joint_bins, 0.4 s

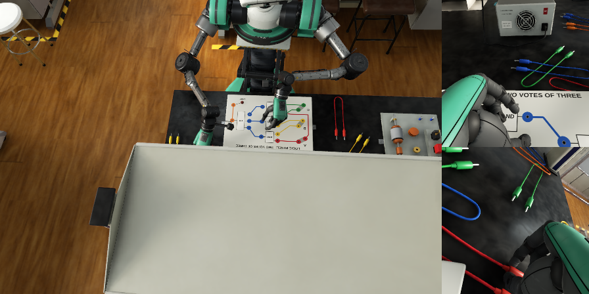R joints 73 28 -53 77 30 -80 51, 694 -178 15, -1 0 -100, 96 -27 -1, 0, tips 15 36 123, 16 58 124, 6 44 64, -10 41 57, -21 41 51. L joints 78 49 -65 123 38 -77 105, 559 72 102, 23 -49 -84, -90 -43 0, 19, tips 15 -23 124, 15 -70 125, 6 -43 75, -10 -40 66, -22 -39 60. Torso joints 163. Base. Camera 1227 91 1396, -37 -14 -92, -17 98 -8

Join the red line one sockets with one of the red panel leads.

136 130 134 134 134 115 122 2 128 132 127 130 124 126 128 129 128 128 131 126 128 128 128 128 128 128 128 128 128 128 50 128 128 128 128 128 128 128 128 128 128 128 128 128 128 128 128 128 128 128
